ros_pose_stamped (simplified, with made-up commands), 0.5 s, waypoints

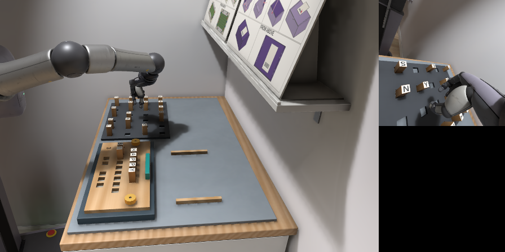R 511 -14 94, -1 0 -100, -38 92 1, 16, tips 13 19 104, 13 60 106, 5 36 62, -9 34 55. Base. Camera 389 -1061 552, 26 84 -47, 96 -28 3
pose: {position: {x: 0.5108, y: -0.0138, z: 0.0939}, orientation: {x: 0.194, y: -0.981, z: -0.002, w: 0.005}}
gripper: {position: 0.0160}
thumb: {thumb_x: 0.0127, thumb_y: 0.0194, thumb_z: 0.1043}
index: {index_x: 0.0128, index_y: 0.0598, index_z: 0.1056}
middle: {middle_x: 0.0054, middle_y: 0.0362, middle_z: 0.0622}
ring: {ring_x: -0.0086, ring_y: 0.0341, ring_z: 0.0552}
base: {forward: 0.0000, left: 0.0000, turn_left: 0.000}

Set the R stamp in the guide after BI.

pose: {position: {x: 0.5641, y: 0.1412, z: 0.0842}, orientation: {x: -0.098, y: -0.995, z: -0.002, w: 0.002}}
gripper: {position: 0.0164}
thumb: {thumb_x: 0.0128, thumb_y: 0.0192, thumb_z: 0.1043}
index: {index_x: 0.0128, index_y: 0.0597, index_z: 0.1055}
middle: {middle_x: 0.0054, middle_y: 0.0363, middle_z: 0.0624}
ring: {ring_x: -0.0086, ring_y: 0.0342, ring_z: 0.0550}
